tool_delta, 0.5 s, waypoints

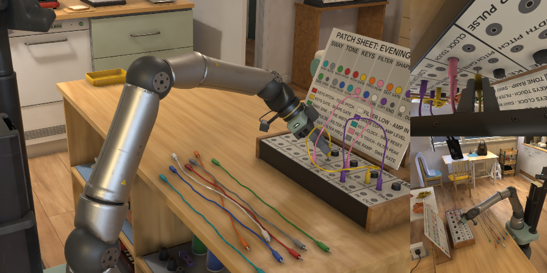R 312 582 1311, 68 71 -17, 24 0 97, 11. Base. Camera 677, 0 39 92, 100 0 0

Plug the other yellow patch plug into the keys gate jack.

R506500504500500500489 B500500500
